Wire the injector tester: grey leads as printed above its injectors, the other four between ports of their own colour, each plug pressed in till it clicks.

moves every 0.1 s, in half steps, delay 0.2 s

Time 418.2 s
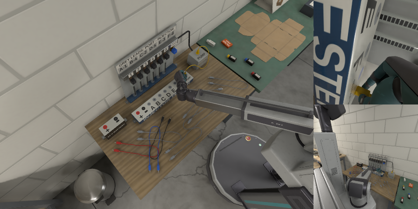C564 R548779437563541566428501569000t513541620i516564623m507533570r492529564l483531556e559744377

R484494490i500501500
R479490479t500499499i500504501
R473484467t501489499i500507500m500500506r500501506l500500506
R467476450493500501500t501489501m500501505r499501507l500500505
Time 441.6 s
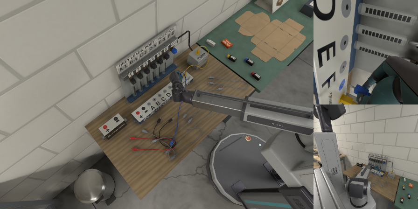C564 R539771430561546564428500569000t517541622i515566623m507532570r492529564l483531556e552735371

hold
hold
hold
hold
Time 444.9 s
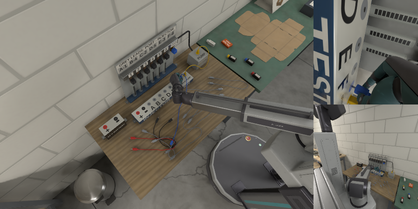C564 R540775429562545564428502569000t516542622i515566623m507532570r492529564l483531556e552740371

R503512500i507463485
R503514500500500497500t504531481m500500499
R504518501
R504520501i507462484l501500500
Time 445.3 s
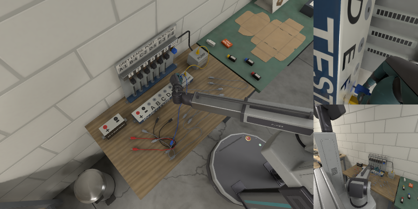C564 R540776429563544564428502569000t516543621i515565623m507532571r492529564l483531557e552741370

R504520501t506529482
R504518501
Rt508528483
hold
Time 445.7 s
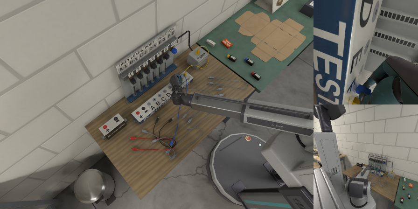C564 R540779429563543565428502569000t513544620i515566623m507533570r492529564l483531556e552743370

hold
R503504503t505515493i503479495
R499498504t499500500i500501500r500500501
R497498506t499500500r500500501
R497498506t500500499i500501500r500500499
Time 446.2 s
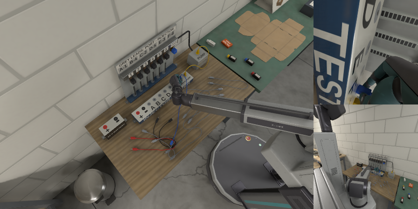C564 R540779429563543565428502569000t513544620i515567623m507533570r492529564l483531556e551743370

R497498503i500501500r500500499
R494498500t500501499
R486496492t500497499i500505500m500500501r500500501l500500501
R480494486t501489500i500506500m500500503r499501505l500500502
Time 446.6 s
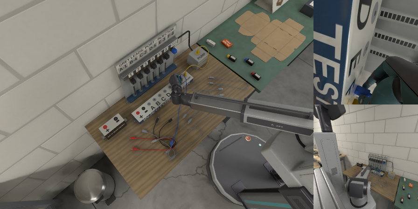C564 R540778429563544564428503569000t513540621i515568623m507533570r492529564l483531557e551743371

R477486480t502485500i500504500m500502511r499501506l500500508
R476476476t502488501i500501500m500501507l500499508
R469464469t501495501i500498500m500503511r500500506l500501509
R465458465i500497500r500500505l500501505
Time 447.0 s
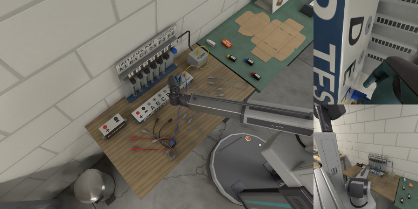C564 R536777427563544564428503569007t514531621i515573623m507533574r492529569l483531559e547741368

R467462467i500497500m499502507r500501503l500502505
R475468475i500497500r500501502
R486482486r500501502
Rl500501502
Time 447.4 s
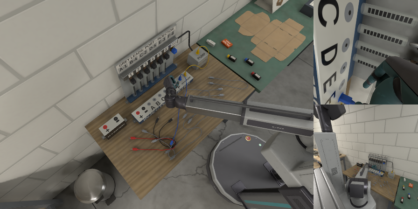C564 R529769419563544564428503569012t515526622i515571623m507536585r492530576l482531567e541734362

hold
Rl500500502
hold
B498504500
B496510500
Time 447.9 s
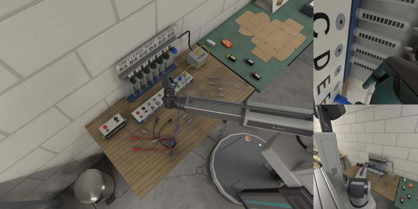C564 R527767417563544564428503569011t515526622i515569623m506536586r492531578l482532570e539733361

B493518500
B490525500
B487532500
B485538500
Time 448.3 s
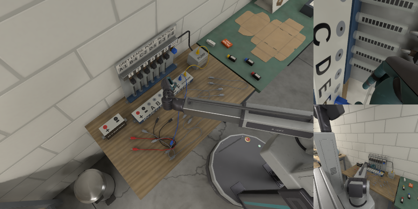C564 R524767414563544564428503569011t515526622i515569623m506536586r492531578l482532570e537733357

B483542500
B482545500
B481548500
B480549500
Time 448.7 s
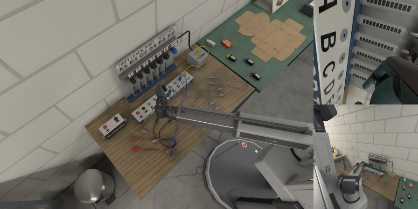C564 R514767401563544564428503569011t515526622i515569623m506536586r492531578l482532570e526733344

B480549500
B480548500
B482546500
B483542499
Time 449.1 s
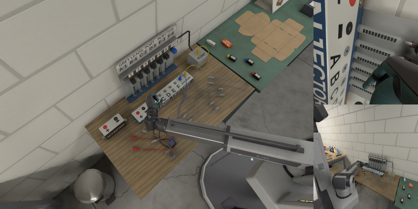C564 R500767384563544564428503569011t515526622i515569623m506536586r492531578l482532570e512733327

B485537499
B487531500
B490524501
B493517500
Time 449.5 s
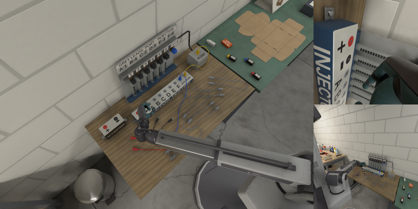C564 R488767369563543564428503569011t515526622i515569623m506536586r492531578l482532570e501733313

B496510500
hold
hold
hold
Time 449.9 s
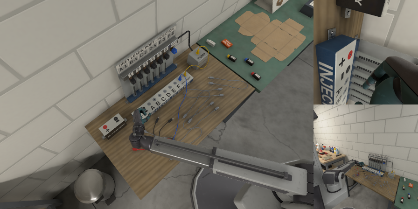C564 R483767363563543564428503569011t515526622i515569623m506536586r492531578l482532570e495732306

hold
hold
hold
hold
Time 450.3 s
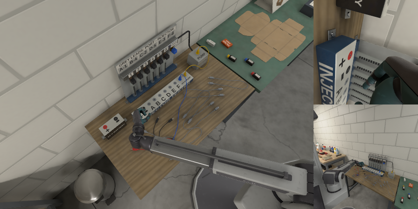C564 R482767363563544564428503569011t515526622i515569623m506536586r492531578l482532570e495733306

R499496496497502506500
R496492490494506514500
R496490484492510525500
R494494480487514535500
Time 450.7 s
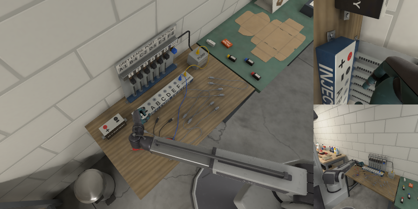C564 R482766362563546563428502570011t515526622i515569623m506536586r492531578l482532570e495732305

R492496475483518545500
R490496470480520551500
R490498470480522554500
R492500469479522555500
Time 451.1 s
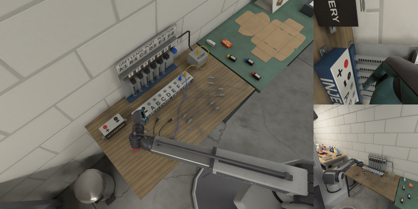C564 R480766356553568551438490578011t515526622i515569623m506536586r492531578l482532570e496726304

R493502467479522555500
R493504467479522555500
R492506466480522554500
R492508466480520554500
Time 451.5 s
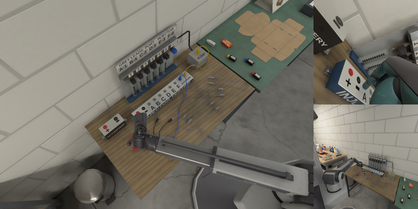C564 R477767348527591532457482588011t515526622i515569623m506536586r492531578l482532570e501720302

R492510466479520555500
R494514466479522555500
R494518466479522555500
R494522466479522555500
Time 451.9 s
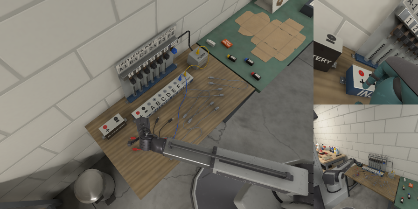C564 R474769340492598516479483596011t515526622i515569623m506536586r492531578l482532571e510718300

R493526467480520551500
R493528470482518547500
R494532475484514538500
R497534480489512528500
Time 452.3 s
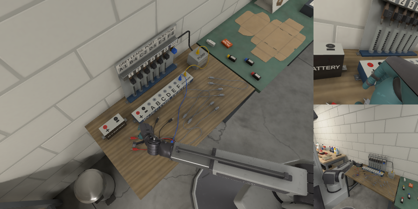C564 R471774332457590506499493600011t515526622i515569623m506536586r492531578l482532571e518724296

R497534489494506514500
R499530496
R500518500500500500500
R501506501
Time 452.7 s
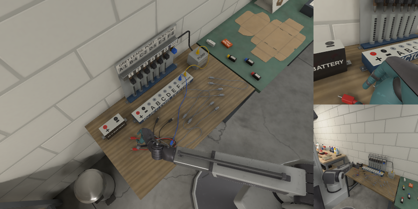C564 R470781328443582504506500600011t515526622i515569623m506536586r492531578l482532571e522732292

hold
hold
R486504503t500501500i500499500
R472510506500498500500t501508498i501493499m500500499r500500498l501500499
R466520506t500501500i499499500m500500501r500501500l500501500
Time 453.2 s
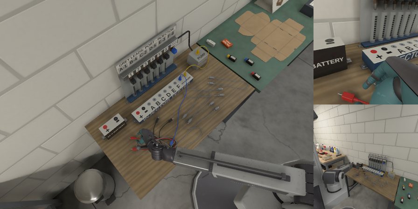C564 R470782328443582504506500600011t515526622i515569623m506536586r492531578l482532571e522734292

R472526506499496499500t500505499i500495499m501500500r500500499
R480528506t501510497i501489498m501499497r500499496l501500497
R490526504t500498500i500502500m500501500r499500500l500500501
R496520501r500500501
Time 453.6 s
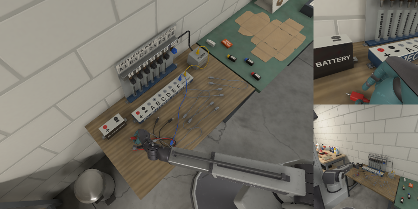C564 R463786328443582503505500600006t515530621i515566623m506536586r492531578l482533570e516737293

R499516501t499492502i498510501l500500502
Ri499505500m500500501
R500502503i500501500
hold
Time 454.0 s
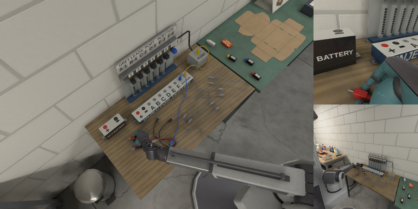C564 R462791329444583502504500600008t515529621i515567623m506537586r492531578l481532570e514741294

hold
Rt499500501i500499500
Rt499503501i500496500
hold
Rt499504500i500496499
Rt499505500i501495500
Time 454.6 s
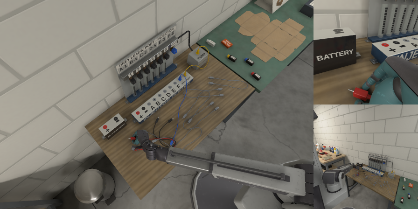C564 R462791328443582502504500600006t516530622i515566623m506536587r492531578l482532570e514741294

Rt499505500i500498500
Rt499505499i500501500
Rt499505500i500499500
Rt498505499i500497499
